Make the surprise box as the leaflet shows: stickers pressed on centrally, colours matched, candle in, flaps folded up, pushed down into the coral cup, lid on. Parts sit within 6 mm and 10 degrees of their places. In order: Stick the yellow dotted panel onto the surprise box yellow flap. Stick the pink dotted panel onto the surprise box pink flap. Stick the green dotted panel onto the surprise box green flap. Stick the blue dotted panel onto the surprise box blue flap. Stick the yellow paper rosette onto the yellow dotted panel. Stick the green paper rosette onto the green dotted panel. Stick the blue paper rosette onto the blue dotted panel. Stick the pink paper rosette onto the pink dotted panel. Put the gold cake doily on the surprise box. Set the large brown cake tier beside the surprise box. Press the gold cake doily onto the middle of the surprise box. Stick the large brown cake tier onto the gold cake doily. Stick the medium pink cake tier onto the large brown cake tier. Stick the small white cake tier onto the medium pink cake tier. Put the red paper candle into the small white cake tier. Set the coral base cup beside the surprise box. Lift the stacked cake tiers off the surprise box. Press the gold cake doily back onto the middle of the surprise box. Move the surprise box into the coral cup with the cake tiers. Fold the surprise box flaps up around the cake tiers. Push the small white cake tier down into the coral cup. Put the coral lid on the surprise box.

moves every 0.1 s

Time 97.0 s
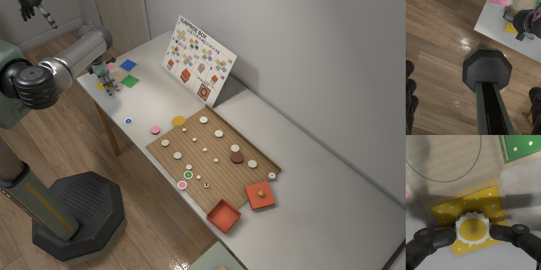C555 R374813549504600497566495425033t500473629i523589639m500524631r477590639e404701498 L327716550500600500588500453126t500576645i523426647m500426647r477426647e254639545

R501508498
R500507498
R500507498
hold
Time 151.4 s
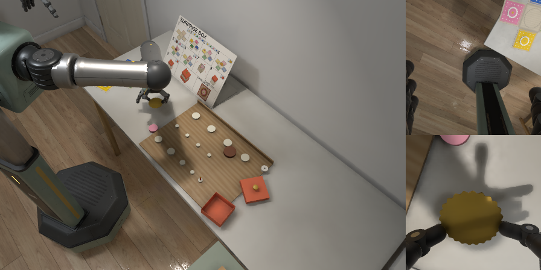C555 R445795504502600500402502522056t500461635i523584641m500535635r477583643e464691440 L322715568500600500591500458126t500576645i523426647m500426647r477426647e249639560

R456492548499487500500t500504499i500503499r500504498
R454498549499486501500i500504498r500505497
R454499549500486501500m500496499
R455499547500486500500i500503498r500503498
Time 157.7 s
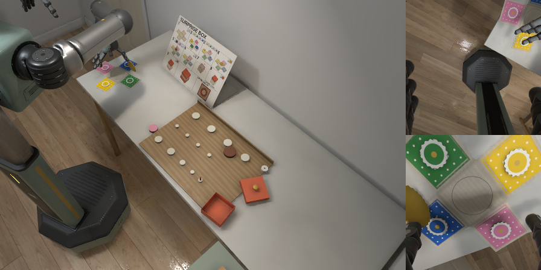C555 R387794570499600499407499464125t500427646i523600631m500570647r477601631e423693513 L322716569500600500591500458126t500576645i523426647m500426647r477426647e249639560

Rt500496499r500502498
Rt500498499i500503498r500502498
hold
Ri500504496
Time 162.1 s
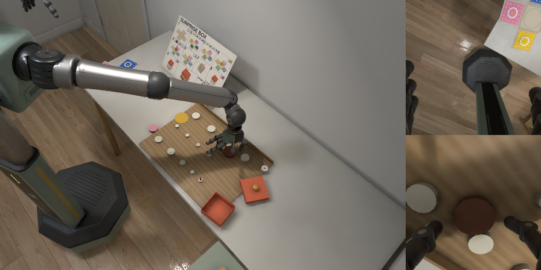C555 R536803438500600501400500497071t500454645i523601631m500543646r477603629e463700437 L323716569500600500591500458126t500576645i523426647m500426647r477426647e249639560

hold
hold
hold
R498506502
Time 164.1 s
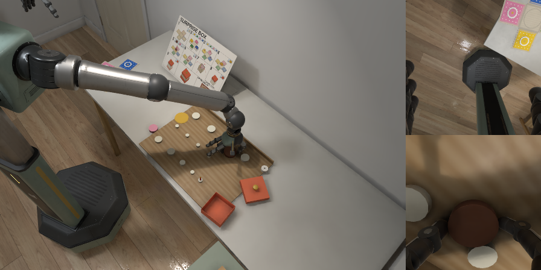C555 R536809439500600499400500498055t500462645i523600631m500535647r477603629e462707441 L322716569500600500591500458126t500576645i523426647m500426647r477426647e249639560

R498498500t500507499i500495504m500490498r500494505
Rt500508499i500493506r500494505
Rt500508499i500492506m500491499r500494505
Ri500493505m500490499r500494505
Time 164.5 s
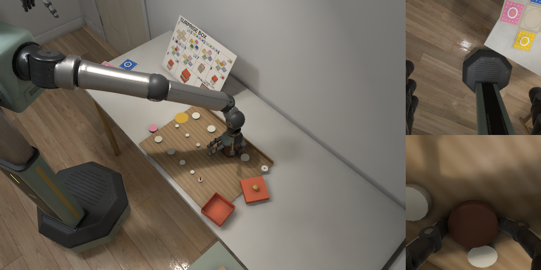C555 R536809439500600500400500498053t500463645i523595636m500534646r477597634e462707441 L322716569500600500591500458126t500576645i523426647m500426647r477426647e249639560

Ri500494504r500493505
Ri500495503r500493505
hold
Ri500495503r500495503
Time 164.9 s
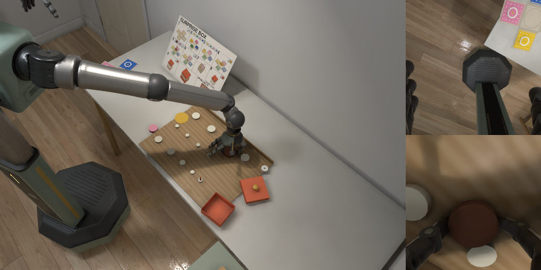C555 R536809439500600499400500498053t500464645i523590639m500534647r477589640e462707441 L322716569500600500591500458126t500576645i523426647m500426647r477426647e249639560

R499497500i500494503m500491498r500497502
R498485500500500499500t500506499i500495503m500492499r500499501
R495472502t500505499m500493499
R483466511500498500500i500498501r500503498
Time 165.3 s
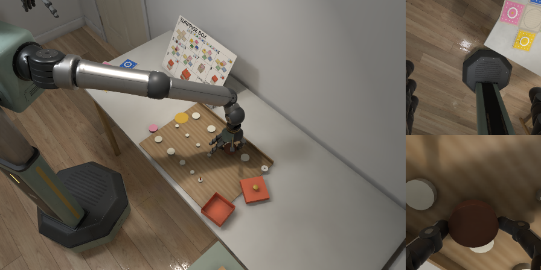C555 R535802440501600499400501498053t500464645i523585642m500534647r477587641e463700437 L323716569500600500591500458126t500576645i523426647m500426647r477426647e249639560

R469467523500496501500t500504499i500500499m500494499r500505496
R458476533500492500500t500504500i500502499r500506496
R451490539500488500500i500504498
R449497543500484500500i500504498r500506495
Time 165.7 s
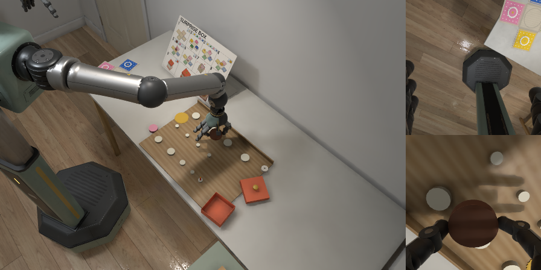C555 R519794453501600500401501487053t500463645i523587641m500534647r477591639e462689419 L322716568500600500591500458126t500576645i523426647m500426647r477426647e249639560

R450499544500483501500m500495499
R448500544500483501500i500502498r500503498
R448500542500483500500
R448499542500482500500i500502499
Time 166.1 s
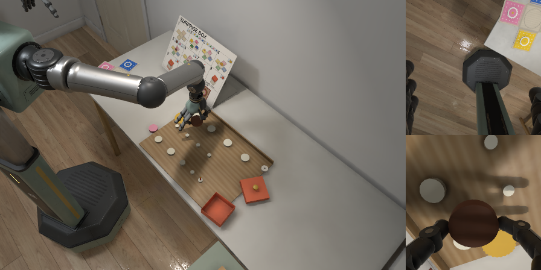C555 R495795475502600500409501459053t500464645i523589639m500535646r477593637e462688417 L322716569500600500591500458126t500576645i523426647m500426647r477426647e249639560

R448499543500482501500
R449499543500483501500
R448499544500482500500e506498533
R449500542500482500500
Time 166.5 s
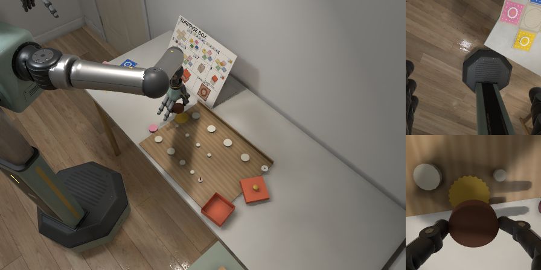C555 R472795494501600500423501436053t500464645i523590639m500535646r477594636e464688428 L322716569500600500591500458126t500576645i523426647m500426647r477426647e249639560

R449499542500483501500
R448499543500483501500
R448499543500483500500e498499552
R448499543500482500500e494499556
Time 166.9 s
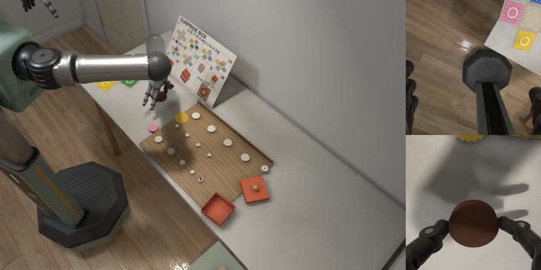C555 R450795513501600500443500418053t500464645i523590639m500535646r477594636e464688447 L322716569500600500591500458126t500576645i523426647m500426647r477426647e249639560

R449499544500482500500e490500557
R448500543500483501500e486501556
R448499543501483501500
R449498542501483500500
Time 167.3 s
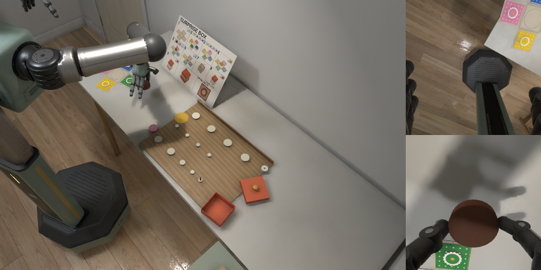C555 R431795530500600500463500407053t500464645i523590639m500535646r477594636e458689472 L322716569500600500591500458126t500576645i523426647m500426647r477426647e249639560

R448499542500482500500
R448499542500482500500
R448499543500483500500
R449502542500486500500
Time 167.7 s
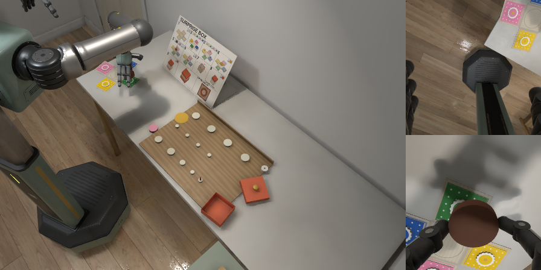C555 R406795552501600499492499400053t500464645i523590639m500535646r477594636e444691495 L322716569500600500591500458126t500576645i523426647m500426647r477426647e249639560

R451505540501489501500
R458511534501493501500e458508536
R467517526501496500500
R478518517
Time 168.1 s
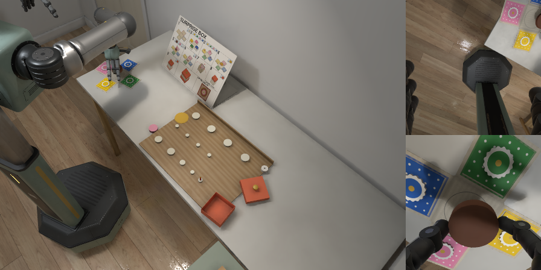C555 R390800565500600500501500400053t500464645i523590639m500535646r477594636e426694511 L322716569500600500591500458126t500576645i523426647m500426647r477426647e249638560

R488516509
R495509504
hold
hold
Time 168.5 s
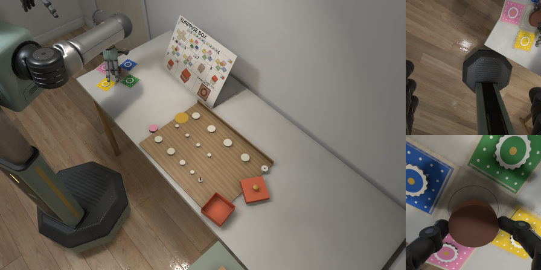C555 R387805568501600500502500400053t500464645i523590639m500535646r477594636e422697514 L322716569500600500591500458126t500576645i523426647m500426647r477426647e249639560

hold
R500500499500500500500
hold
R500494498
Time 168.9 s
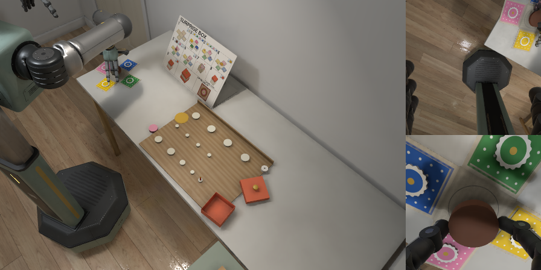C555 R387805568501600500502500400053t500464645i523590639m500535646r477594636e422698514 L322716569500600500591500458126t500576645i523426647m500426647r477426647e249639560

R501484498
R507477493500501500500
R518476481
R530481469500503500500
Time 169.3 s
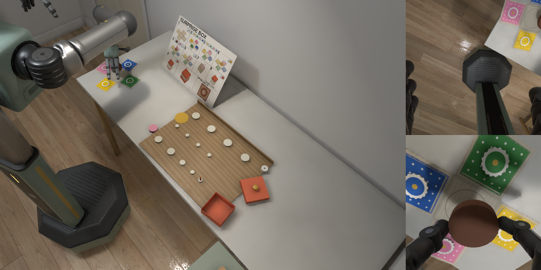C555 R392796563501600500500500400053t500464645i523590639m500535646r477594636e428693510 L322716569501600500591499458126t500576645i523426647m500426647r477426647e249639560

R540489461500505500500
R544496456500505500500
R545499455500505500500
R543502456499506501500e534497456
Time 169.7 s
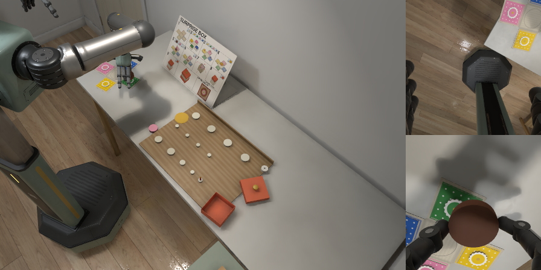C555 R411794544500600501492501400053t500464645i523590639m500535646r477594636e446690493 L322716569500600500591500458126t500576645i523426647m500426647r477426647e249639560

R541506458499506500500e527498460
R537513461499505500500e522502462
R528521470500504500500
R520525479
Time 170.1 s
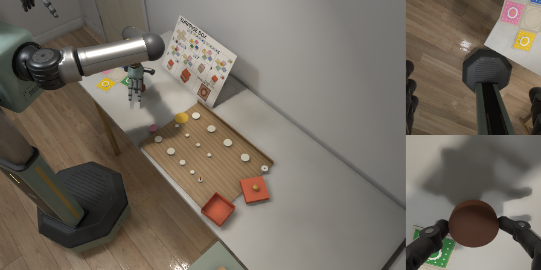C555 R425801529500600500485500401053t500464645i523590639m500535646r477594636e457691476 L322716569500600500591500458126t500576645i523426647m500426647r477426647e249639560

R513524486499501500500
R507516492
R502506497
hold
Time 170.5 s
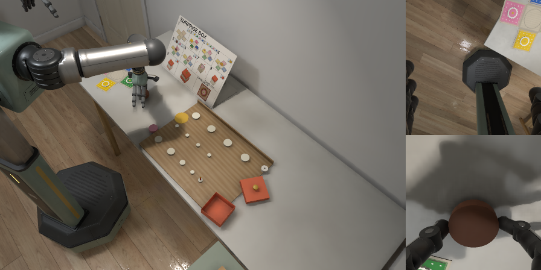C555 R428808526500600499484499401053t500464645i523590639m500535646r477594636e457695473 L322716569500600500591500458126t500576645i523426647m500426647r477426647e249639560

hold
hold
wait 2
R500500499
hold
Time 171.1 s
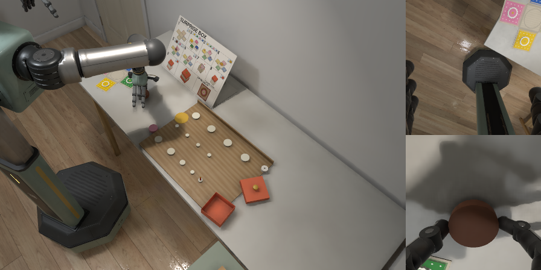C555 R428808526500600499484499401053t500464645i523590639m500535646r477594636e457695473 L322716569500600500591500458126t500576645i523426647m500426647r477426647e249639560

R500499499
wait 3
R499501499501500500500
R498504500
R498505500501500500500
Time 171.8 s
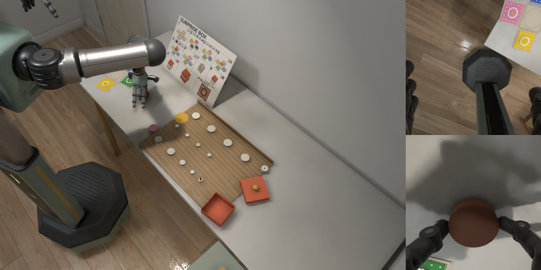C555 R428808526500600500484500401053t500464645i523590639m500535646r477594636e458695472 L322716569500600500591500458126t500576645i523426647m500426647r477426647e249639560

R499505500
R500505499
R499505499
R499505499
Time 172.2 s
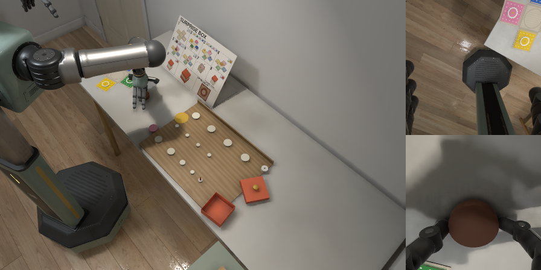C555 R428811526500600500484500401053t500464645i523590639m500535646r477594636e457697473 L322716569500600500591500458126t500576645i523426647m500426647r477426647e249639560

R500504499
R500502499
R499499499
hold
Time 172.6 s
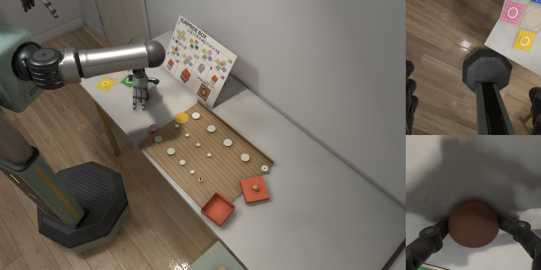C555 R428812526500600500484500401053t500464645i523590639m500535646r477594636e457697473 L322716569500600500591500458126t500576645i523426647m500426647r477426647e249639560

hold
hold
hold
hold
R500499500t500502500m500497500
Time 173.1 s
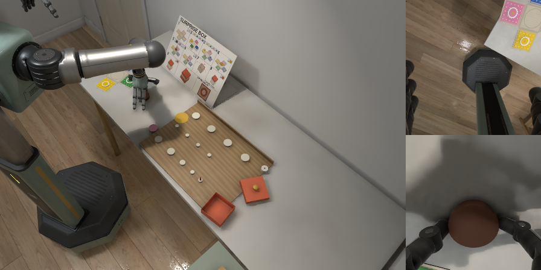C555 R428812526500600501484501401053t500464645i523590639m500535646r477594636e457697473 L322716569500600500591500458126t500576645i523426647m500426647r477426647e249639560

Rt500501500m500499500
Rt500499500m500501500
hold
Rt500498500m500501500
Rm500501500
Rt500496500m500504500
Rt500492500i500505496m500507500r500503497
Ri500508494r500505496
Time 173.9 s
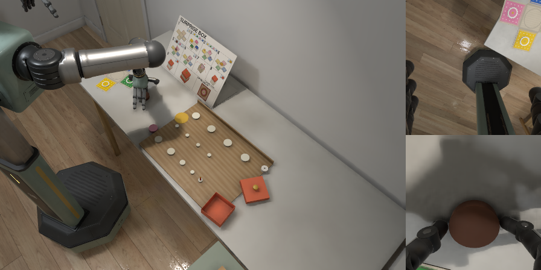C555 R428812526500600500484500401062t500460645i523591638m500540646r477595636e457697473 L322716569500600500591500458126t500576645i523426647m500426647r477426647e249639560

Ri500510493
Ri500508494r500504497
Ri500505496r500504496
R499497499r500504496
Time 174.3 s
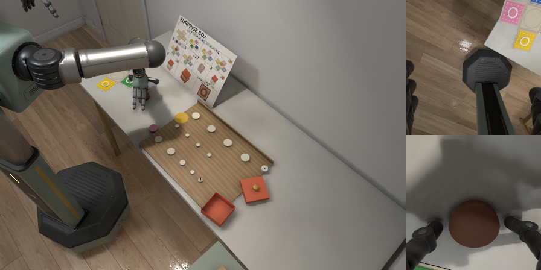C555 R428812526500600500484500401071t500455645i523601631m500544646r477598633e457697473 L322716569500600500591500458126t500576645i523426647m500426647r477426647e249639560

R499489499
R500480499i500501499r500503498
R500471499
R499466499r500504496
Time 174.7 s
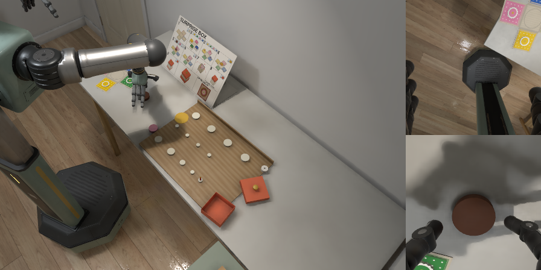C555 R428806526500600501484501401071t500455645i523602630m500544646r477599633e458693471 L322716569500600500591500458126t500576645i523426647m500426647r477426647e249639560

R499468499r500503497
R499476499i500502498
R499487500
hold
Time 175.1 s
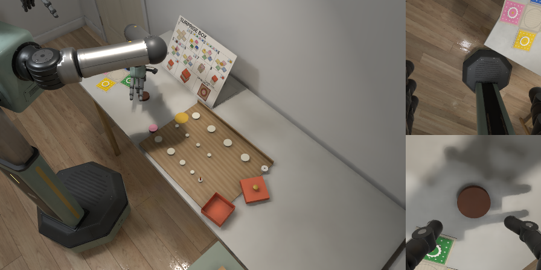C555 R428794526500600501484501401071t500455645i523601631m500544646r477602630e460689469 L322716569500600500591500458126t500576645i523426647m500426647r477426647e249639560

hold
hold
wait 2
R499500498
hold
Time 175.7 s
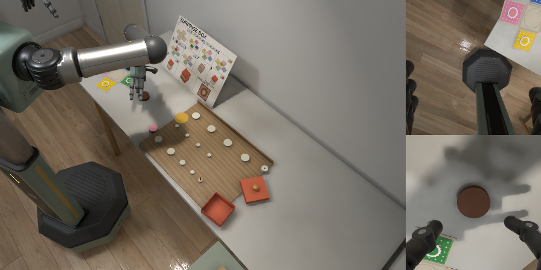C555 R428794526500600501484500401071t500455645i523601631m500544646r477602629e459689469 L322716569500600500591500458126t500576645i523426647m500426647r477426647e249639560

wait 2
Rt500497501m500503501
Rt500489502m500511502
Rt500481502m500521502
Rt500474500m500525500
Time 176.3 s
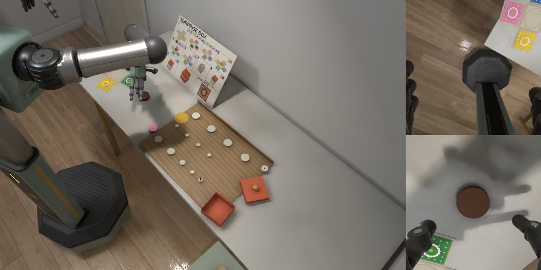C555 R428794526500600500484500401098t500443647i523601631m500558649r477602629e459689469 L322716569500600500591500458126t500576645i523426647m500426647r477426647e249639560

Rm500520498
Rt500488498
Rt500492498
Rt500496498
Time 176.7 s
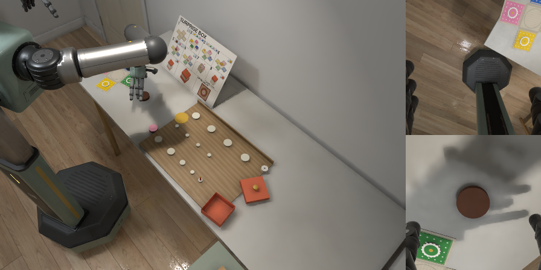C555 R428794526500600500484500401126t500425646i523601631m500573647r477602629e459689469 L322716569500600500591500458126t500576645i523426647m500426647r477426647e249639560

R500499499t500498499i500502498m500499500
R508499493500502499500t500504499m500496500
R520499484500504499500t500507500m500492500
R534499474500510500500t500510500i500502498m500490500
